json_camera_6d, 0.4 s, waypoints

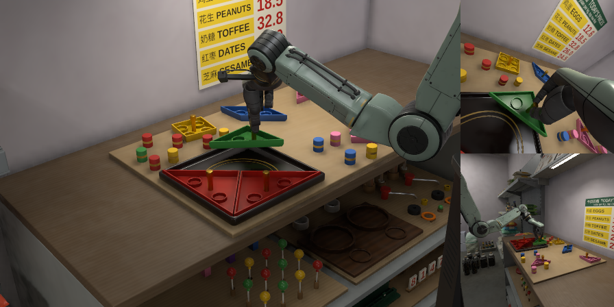R 58 -74 1487, 2 86 51, -6 -50 86, 2, tips 19 42 149, 21 72 150, 9 53 78, -13 50 69. Base. Camera 726, -4 -89 -46
{"arm": {"position": [0.058, -0.074, 1.487], "rotation": [-0.998, 0.050, -0.039, -0.058, -0.503, 0.862], "gripper": 0.002, "thumb": [0.019, 0.042, 0.149], "index": [0.021, 0.072, 0.150], "middle": [0.009, 0.053, 0.078], "ring": [-0.013, 0.050, 0.069]}, "base": [0.000, 0.000, 0.000]}

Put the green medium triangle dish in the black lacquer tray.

{"arm": {"position": [0.054, -0.066, 1.488], "rotation": [-0.999, 0.034, -0.017, -0.032, -0.502, 0.864], "gripper": 0.000, "thumb": [0.020, 0.049, 0.147], "index": [0.022, 0.065, 0.148], "middle": [0.009, 0.053, 0.078], "ring": [-0.013, 0.050, 0.069]}, "base": [0.000, 0.000, 0.000]}
